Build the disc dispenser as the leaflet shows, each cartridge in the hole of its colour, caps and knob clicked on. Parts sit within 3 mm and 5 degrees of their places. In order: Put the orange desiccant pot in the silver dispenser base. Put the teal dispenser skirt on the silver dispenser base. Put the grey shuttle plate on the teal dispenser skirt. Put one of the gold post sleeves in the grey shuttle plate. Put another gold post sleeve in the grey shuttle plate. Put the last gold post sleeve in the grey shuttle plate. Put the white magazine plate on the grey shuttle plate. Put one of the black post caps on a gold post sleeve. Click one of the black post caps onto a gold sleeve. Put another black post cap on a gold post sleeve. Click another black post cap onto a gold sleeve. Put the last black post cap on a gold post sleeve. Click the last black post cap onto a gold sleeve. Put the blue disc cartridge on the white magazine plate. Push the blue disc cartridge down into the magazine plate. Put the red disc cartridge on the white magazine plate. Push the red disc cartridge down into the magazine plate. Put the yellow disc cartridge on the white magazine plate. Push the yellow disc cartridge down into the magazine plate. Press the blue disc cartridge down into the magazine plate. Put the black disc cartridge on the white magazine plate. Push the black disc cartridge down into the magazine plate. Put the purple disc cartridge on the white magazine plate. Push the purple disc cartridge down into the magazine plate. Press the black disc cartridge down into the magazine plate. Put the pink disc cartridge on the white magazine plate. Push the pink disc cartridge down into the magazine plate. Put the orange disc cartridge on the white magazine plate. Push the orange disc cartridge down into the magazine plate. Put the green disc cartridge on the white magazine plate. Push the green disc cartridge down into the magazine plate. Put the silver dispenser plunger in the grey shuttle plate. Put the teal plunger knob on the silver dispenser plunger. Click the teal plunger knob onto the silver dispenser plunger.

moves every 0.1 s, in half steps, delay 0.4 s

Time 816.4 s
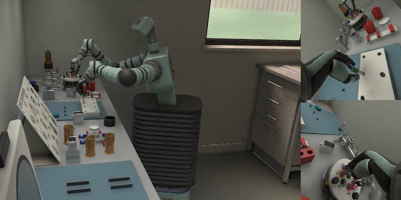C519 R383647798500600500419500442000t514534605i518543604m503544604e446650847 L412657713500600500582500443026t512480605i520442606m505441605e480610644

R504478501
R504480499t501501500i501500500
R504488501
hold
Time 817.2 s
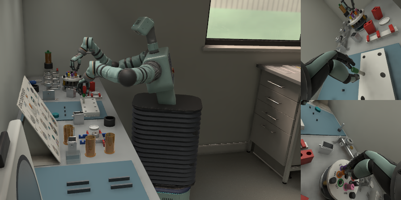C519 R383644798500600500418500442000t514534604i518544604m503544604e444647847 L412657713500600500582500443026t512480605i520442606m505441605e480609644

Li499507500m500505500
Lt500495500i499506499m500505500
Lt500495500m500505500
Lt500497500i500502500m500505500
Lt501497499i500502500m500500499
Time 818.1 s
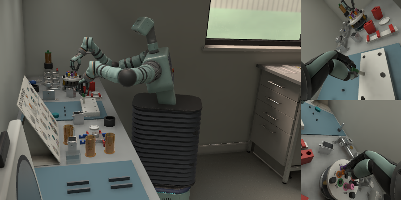C519 R383644798500600500418500442000t514534604i518544604m503544604e444647847 L412657714500600500582500443010t512473605i520450606m505450605e480609644

R505486531e503500511 L502466501i499506498
R506478556e505496525 L502446507t502492498m500503499
R509470576e506488542 L499432518500498500500
R509466588e508484550 L491428539500494500500
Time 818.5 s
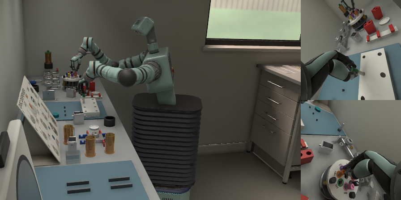C519 R383644798500600500418500442000t514534604i518544604m503544604e444647847 L412657714500600500582500443008t512471604i520451606m505449604e480609644

R510464593e509480553 L481432565500492500500
R508464592e512478551 L475442584500490500500
R509466590e513476548 L473452592500488500500
R509470576e512480537 L472456594499488502500
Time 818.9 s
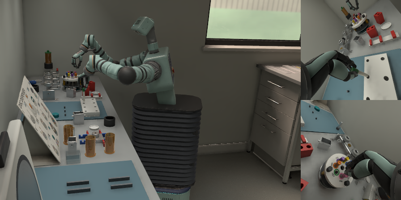C519 R384640809500600500418500442000t514534604i518544604m503544604e446646854 L412647715500600500583500444008t512471604i520451606m505450605e478607645

R508476557e507484525 L474460596499488502500t502491497i498507498m500503499
R506484535 L474462596499486502500t502489497
R504492514 L472462594501486502500t502489496i498507497m500504498
L472462594502488501500
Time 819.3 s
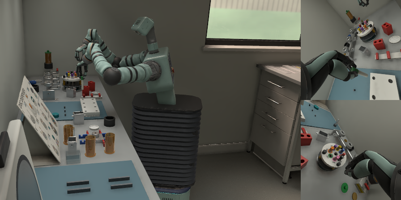C519 R385633829500600500418500442000t514534604i518544604m503544604e448641866 L406635732501600500587499450008t512471604i521451606m505450605e457612656

L472462594502488501500i499508497
L472464596501488502500
L472466596501488502500
L472472596502488501500
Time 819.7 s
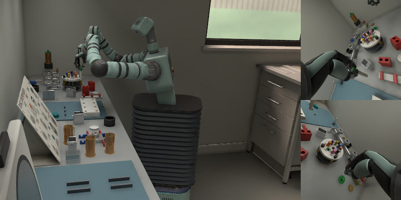C519 R386630838500600500418500442000t514534604i518544604m503544604e450639870 L400627753500600499591499459008t512471604i520451606m505450605e440607676

L472478596502486501500
L470492595503486503500
L470512593503488503500
L475538576502490501500
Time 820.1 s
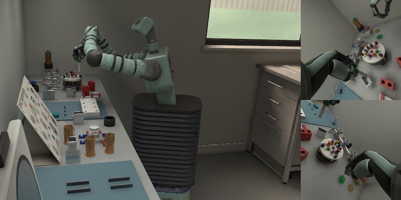C519 R386630838500600500418500442000t514534604i518544604m503544604e450639870 L393619775501600499595499468007t512471604i521452605m505450604e431599699

L483564551502494501500
L491570524
L496556505503498503500
L501534496
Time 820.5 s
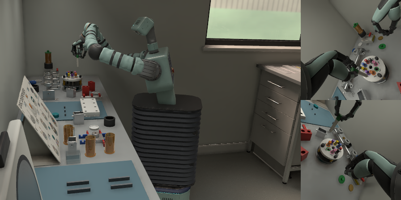C519 R386630838500600500418500442000t514534604i518544604m503544604e450639870 L386618797501600499597499478007t512471604i521452605m505450604e430595723

L503520497
L502510499
L501506496
hold
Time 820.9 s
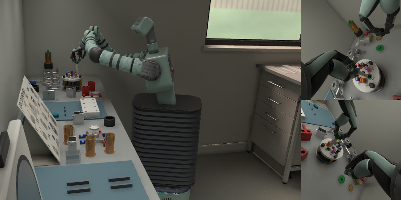C519 R386630838500600500418500442000t514534604i518544604m503544604e450639870 L383632805500600499598500481007t512471604i521452605m505450604e429603730

L503498497t503489497m500503499
hold
hold
hold
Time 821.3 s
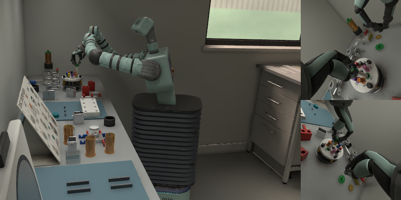C519 R386630838500600500418500442000t514534604i518544604m503544604e450639870 L383635805499600500598500481007t512471604i521452605m505450604e429605729

hold
hold
R502496494 L502496494
hold
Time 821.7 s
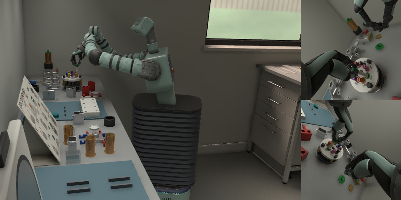C519 R386630838500600500418500442000t514534604i518544604m503544604e450639870 L384636805500600500598500481007t513471604i521452605m506450605e429605729

L504498495
hold
hold
Li497508497
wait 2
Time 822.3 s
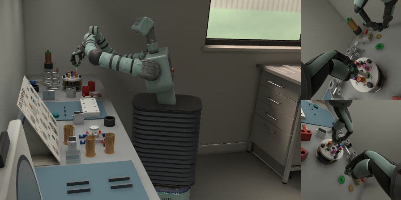C519 R386630838500600500418500442000t514534604i518544604m503544604e450639870 L384636804500600500598500481007t513471604i521452605m506450605e429605728

Lt502488496i499507498
hold
Li499507497
hold
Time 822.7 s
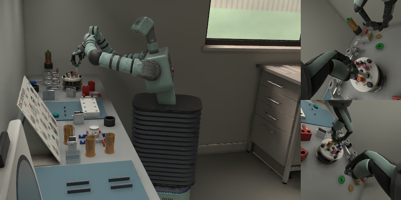C519 R386630838500600500418500442000t514534604i518544604m503544604e450639870 L384636804500600500598500481008t513471604i520452605m506450605e429605728

hold
hold
L502496499502500501500
L502498501503500503500
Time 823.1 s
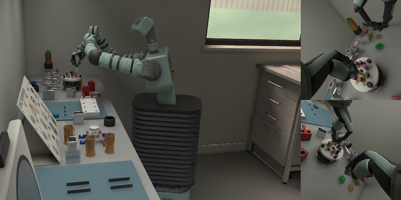C519 R386630838500600500418500442000t514534604i518544604m503544604e450639870 L384636804500600500598500481007t513471604i520451606m506450605e429605728

L502502499
L502508499501500502500
L502510499
L502512499
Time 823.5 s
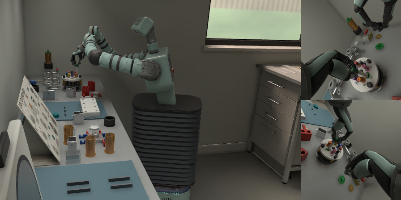C519 R386630838500600500418500442000t514534604i518544604m503544604e450639870 L384636804499600500598501481007t513471604i520451605m506450605e429605728

hold
L503500497
R503496497
hold
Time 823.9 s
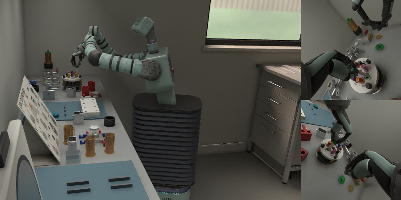C519 R386630838500600500418500442000t514534604i518544604m503544604e450639870 L383638804498600502598503481007t513471604i520451605m506450605e428606728

Lt502491497i499505498m500503499
Lt501497499i500502499m500501499
Lt500501500i500499500m500499500
Lt500501500i500499500m500499500
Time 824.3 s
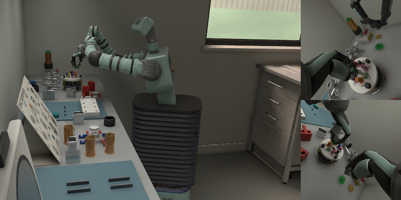C519 R386630837500600500418500442000t514534604i518544604m503544604e450639870 L384639804498600502598503481007t513470604i520451605m506450605e428607728

Lt500502500i500498500m500498500
R502496499 Lt500502500i500498500m500497500
Lt500506500i500493500m500494500
Lt500508500i499491500m500492501
L502492499t500507500
L503474497
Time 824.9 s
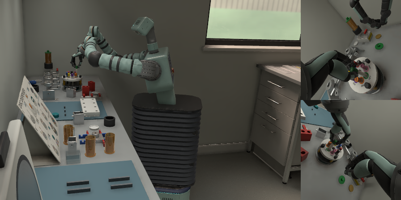C519 R386630838500600500418500442000t514534604i518544604m503544604e450639870 L383639804498600502598503481012t513473604i521449605m506448604e428607728

R502496494 L500454492t500502500
R502494471 L489448466500502500500
R500494444 L478450435500506500500
R496492415e475498451 L466472411501508498500
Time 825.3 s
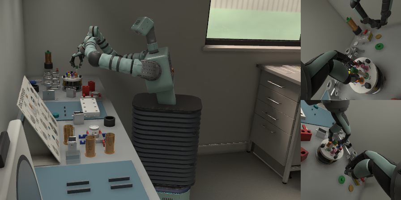C519 R386630838500600500418500442000t514534604i518544604m503544604e450639870 L383638805498600502598503481027t513480604i520440605m506440605e428607728

R493492398e471498437 L461496401501510498500
R494494392e471496435 L459510398500510500500
R497498399e477496437 L461514399500510500500
R498508429e488506450 L462514401498510499500
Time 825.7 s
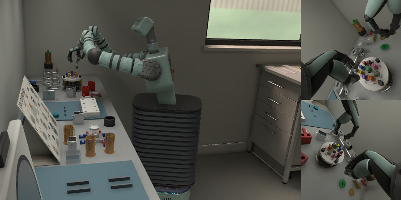C519 R386629829500600500418500442000t514534604i518544604m503544604e448638868 L380628795498600501597503478029t512481604i520440605m506440605e428603722

R501518461 L462514401498510499500
R503516484 L462516401498510499500
L462516403498508499500
L462516403498508499500
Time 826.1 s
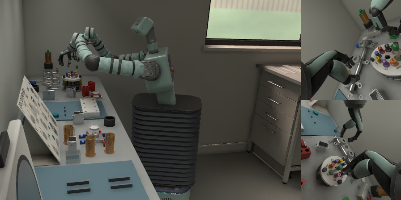C519 R384629807500600500418501442000t514534604i518544604m503544604e442637854 L370631772499600502595502470029t512481604i520440605m506440605e428608704

L461516401500510500500
L461516401500510500500
L462516401498510499500
L462516403498510499500
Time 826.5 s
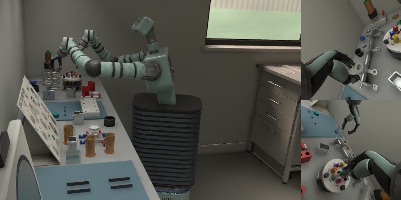C519 R384632804500600500418500442000t514534604i518544604m503544604e442639851 L361635750499600501593501463029t512481604i520440605m506440605e431613691

L461518405498508501500
L465532413498508501500
L472542425498508501500
L484546456
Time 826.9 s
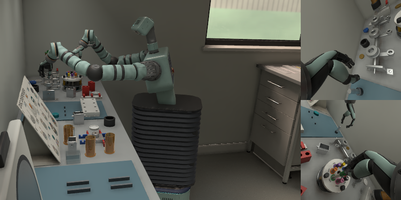C519 R384632804500600500418500442000t514534604i518544604m503544604e442639851 L351639728500600501590500456029t512481604i520440605m506440605e434616684

L498542487
L504524499
L504504501500500500500
hold
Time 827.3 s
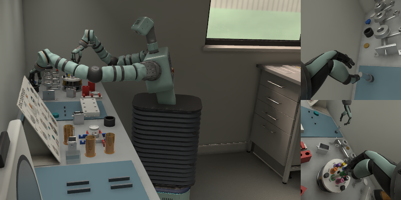C519 R384632804500600500418500442000t514534604i518544604m503544604e442639851 L344648710500600500587500451029t512481604i520440605m506440605e434619685

L505496504
hold
hold
hold
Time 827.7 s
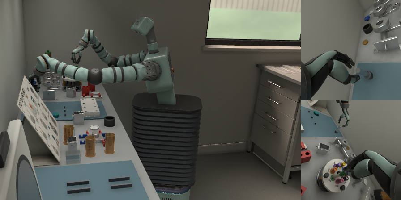C519 R384632804500600500418500442000t514534604i518544604m503544604e442639851 L343653709500600500587500451029t512481604i520440605m506440605e434622685

hold
R503496503 L503496503
R505496506 L505494506
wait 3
R502498501
